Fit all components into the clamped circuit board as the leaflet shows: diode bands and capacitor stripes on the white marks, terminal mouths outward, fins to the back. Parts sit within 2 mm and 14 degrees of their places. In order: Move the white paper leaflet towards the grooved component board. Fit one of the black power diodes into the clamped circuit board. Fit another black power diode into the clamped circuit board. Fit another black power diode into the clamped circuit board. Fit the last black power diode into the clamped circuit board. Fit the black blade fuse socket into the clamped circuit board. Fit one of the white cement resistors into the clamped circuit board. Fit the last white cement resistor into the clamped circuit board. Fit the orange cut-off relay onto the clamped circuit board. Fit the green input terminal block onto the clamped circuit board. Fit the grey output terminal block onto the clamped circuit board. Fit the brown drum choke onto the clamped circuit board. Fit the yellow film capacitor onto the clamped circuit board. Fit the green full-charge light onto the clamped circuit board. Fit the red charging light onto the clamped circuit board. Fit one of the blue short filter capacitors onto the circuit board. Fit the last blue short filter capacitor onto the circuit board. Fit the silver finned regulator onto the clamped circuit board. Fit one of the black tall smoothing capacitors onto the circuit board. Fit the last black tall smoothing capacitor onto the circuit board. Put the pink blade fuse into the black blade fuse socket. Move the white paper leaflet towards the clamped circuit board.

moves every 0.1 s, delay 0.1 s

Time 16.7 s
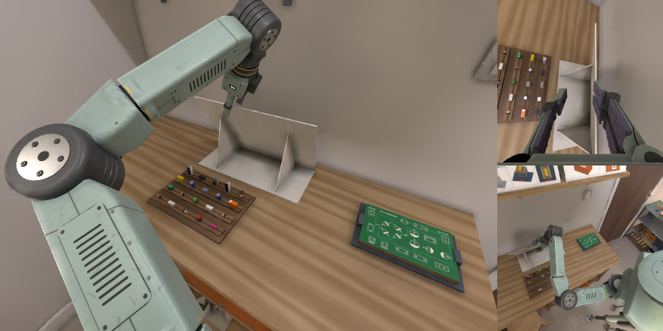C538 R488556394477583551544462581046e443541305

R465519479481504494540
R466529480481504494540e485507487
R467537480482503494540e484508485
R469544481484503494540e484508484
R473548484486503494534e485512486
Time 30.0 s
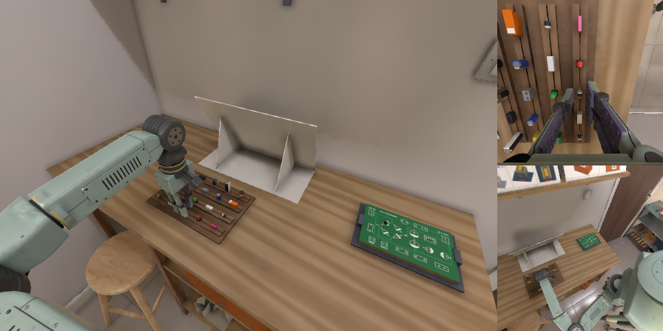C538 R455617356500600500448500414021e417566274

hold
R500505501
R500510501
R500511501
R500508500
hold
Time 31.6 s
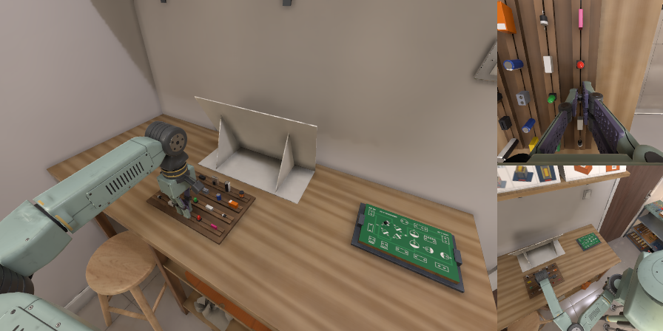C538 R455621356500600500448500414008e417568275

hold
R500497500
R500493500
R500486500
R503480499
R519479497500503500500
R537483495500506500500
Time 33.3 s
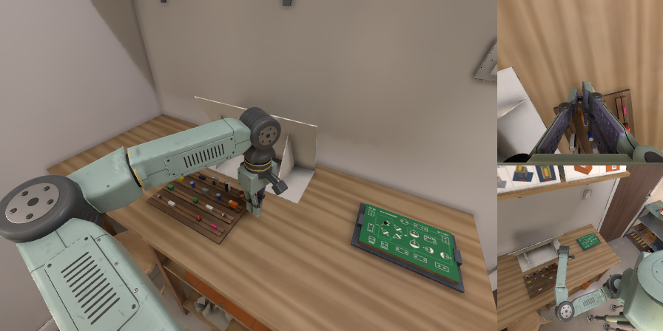C538 R510611349499600500426500433008e434558302

R557500492500509499500
R556500493500509499500
R556500493500509500500
R557500492500509500500
R556500492500508499500
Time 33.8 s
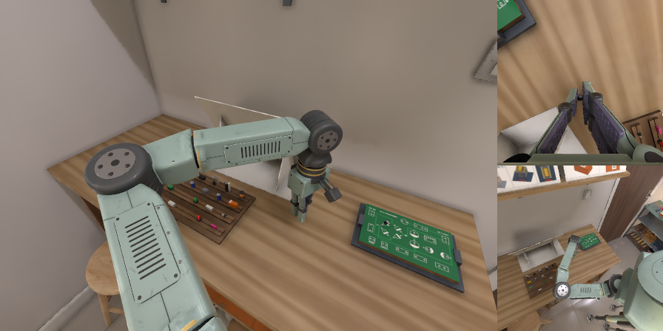C538 R540611345499600500415499447008e454556319

R557500492500508499500
R557501493500509499500
R556501493501509499500
R557502492501509499500
R554503492501509500500
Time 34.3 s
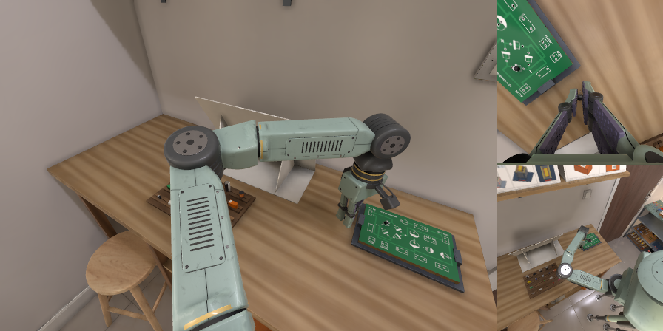C538 R570611341500600499408499461008e481555331

R551506493500508499500
R544508495500507499500
R530510496
R517511498501502499500
R506508500
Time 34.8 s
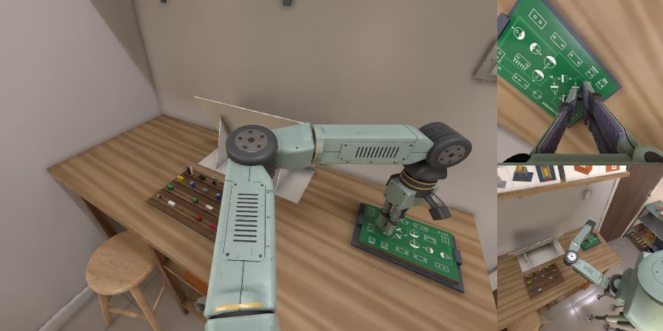C538 R595614337499600499404499473008e504557334

R501502500500501500500
hold
hold
R500502500
R500505500
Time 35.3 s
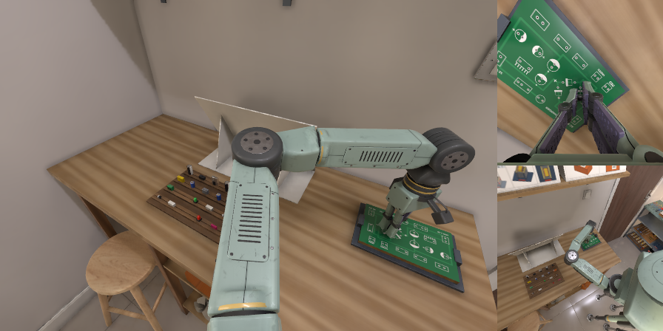C538 R596616337500600500403500474008e506558334

R500506500
R500505500
hold
hold
hold
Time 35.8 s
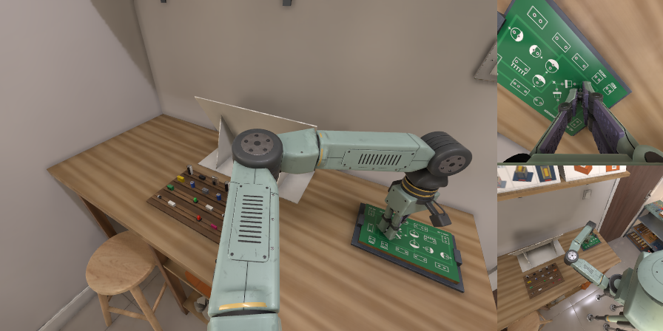C538 R596618337500600500403500474008e506559334

R500502501
R500503501
R500504500
R500503500
hold
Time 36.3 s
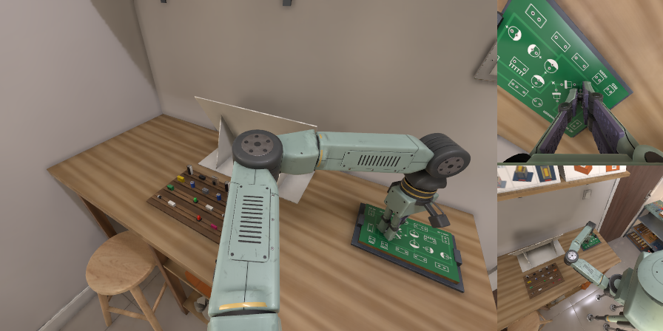C538 R596619337500600500403500474008e506559334

hold
R500501500500500500510
R500501500500500500509
hold
hold
hold
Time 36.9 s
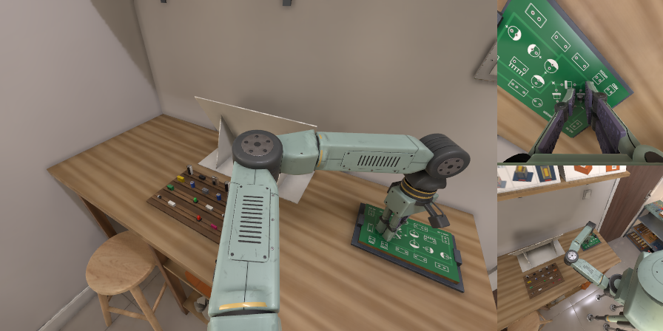C538 R596619337500600500403500474017e506559335

hold
R500496500
R500486500
R492478501500499500500
R477475504500497500500
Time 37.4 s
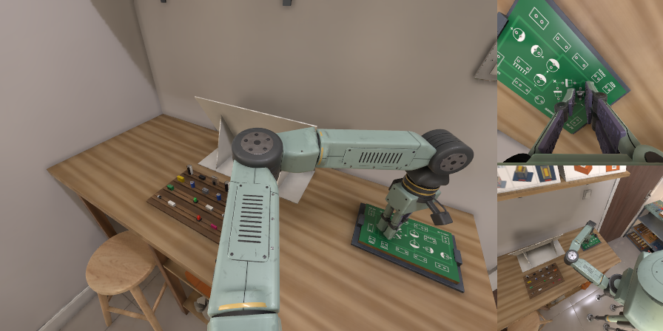C538 R596616337500600500403500474017e506558334

R462481506500495500504
R450490508500494500500
R446498509500493500500
R446500509499493500500
R445501509499493500500e449506488
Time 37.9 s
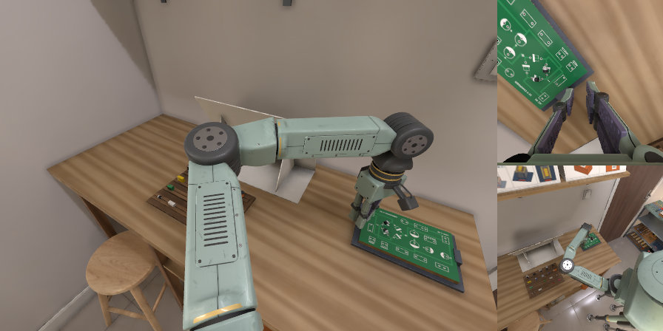C538 R574609341500600501407501464021e486554332

R444500510500493501500
R446500510500493501500
R446500510499493501500
R445501510499492500500
R446500511500493500500
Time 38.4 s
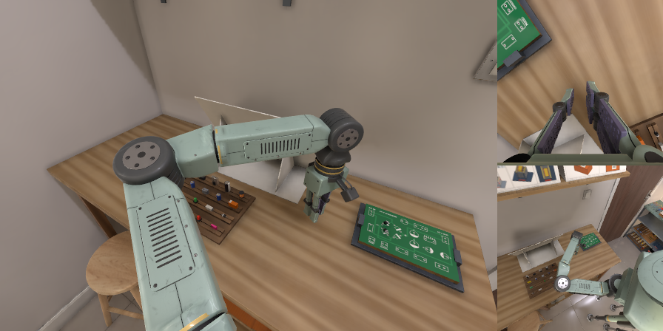C538 R544610346500600500412500453021e460556323

R446500511500493501500
R445500511500493501500
R446500511500493501500
R446500511500493501500
R445500512500492501500
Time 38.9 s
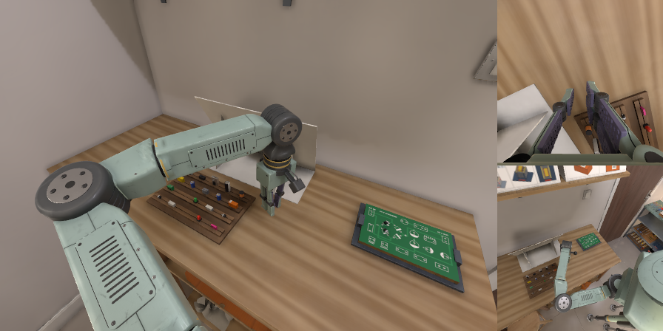C538 R516610352500600500419500442021e439558308

R445500512500493500500
R446500512500493500500
R445500512500493501500
R446500512500493501500
R448500512500493501500
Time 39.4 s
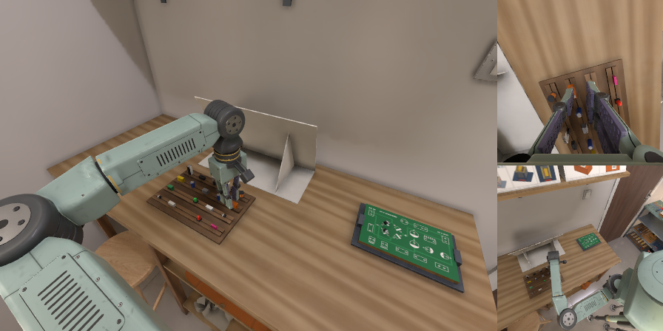C538 R486610358500600500427500432021e427561293

R447501513500493501500
R446501513500493501500
R445501513500492500500
R446501513500493500500
R445502514500493501500
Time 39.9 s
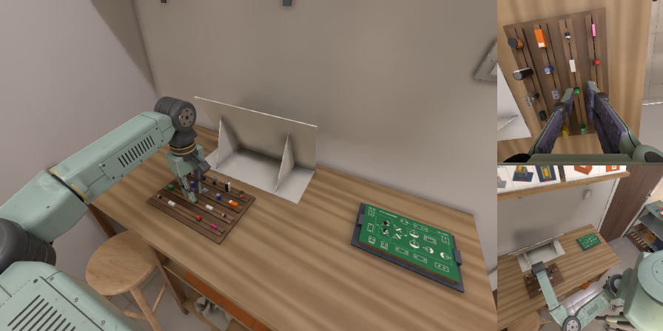C538 R458610365501600499437500422021e421562284

R446504515501493501500
R450507514501493501500
R455511512500494501500
R466513509500495501500
R481514506
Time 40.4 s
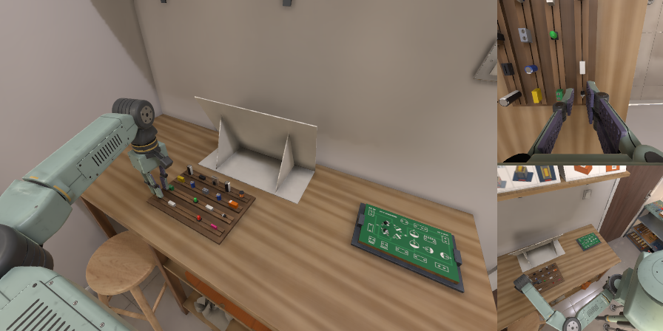C538 R432613371500600499447499415021e421564282

R492512503
R498506502
hold
hold
hold
hold
